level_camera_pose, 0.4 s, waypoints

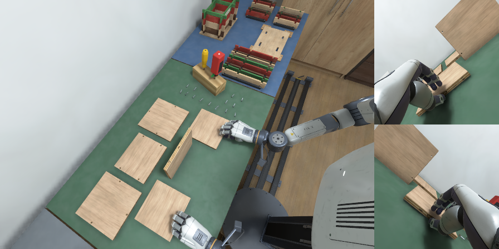R 144 748 344, -56 77 32, -72 -64 26, 15, tips 14 29 124, 21 59 126, 4 59 126, -13 54 122, -28 54 109. L -49 746 1, -56 77 31, 60 64 -48, 17, tips 14 -28 125, 21 -60 126, 4 -59 126, -13 -53 122, -27 -55 109. Base. Camera 773, -3 88 47, 100 3 0
R536687336444577532428436526015t500500500i500500500m500500500r500500500l500500500 L488686250444577531560564452017t500500500i500500500m500500500r500500500l500500500 B500500500

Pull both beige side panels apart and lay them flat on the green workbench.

R537682335451583528422444529040t501485500i500511499m500512499r500516500l499517500 L489682249450582528565557449036t501509499i500490500m500488500r501484499l500485501
